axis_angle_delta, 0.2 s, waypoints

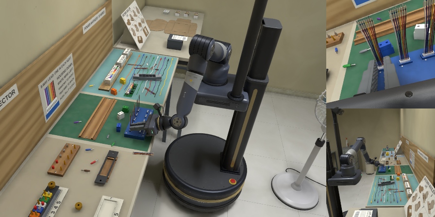R 415 471 44, 94 1 -34, 0 -100 -4, 13. Base. Camera 165 1489 922, 9 -80 -59, -98 -17 8

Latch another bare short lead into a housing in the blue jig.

position: 0.0 0.0 -0.5; rotation: 0.45 0.57 0.69 0.8; gripper: 0.0
base: 0.0 0.0 0.0
